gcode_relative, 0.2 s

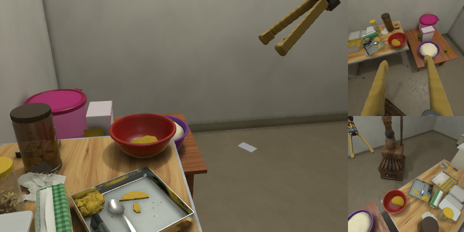R 722 -46 331, 54 44 -72, 61 -79 -2, 140. Camera 426 906 539, 52 -73 -44, -81 -58 1

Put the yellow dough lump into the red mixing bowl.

G91 G1 X10.8 Y38.5 Z-9.8 A-0.9 B0.5 C2.2 S120.0
